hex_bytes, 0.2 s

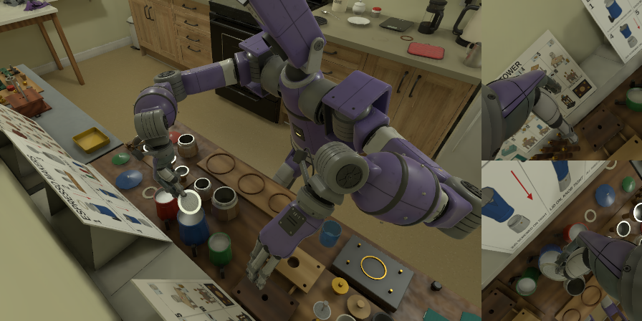R -172 649 532, 62 69 -38, -59 73 36, 0, tips 16 40 124, 24 52 126, 7 52 125, -10 43 55. L 67 528 278, 0 100 0, 81 0 59, 96, tips 15 12 123, 21 -106 124, 4 -106 125, -13 -107 122. Base. Camera 832, 0 70 72, 100 0 0

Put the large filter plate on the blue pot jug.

8137EF812800800800FF5800800800800800800800800800800800800800800800800800800000800800800800800800800800800800800800800800800
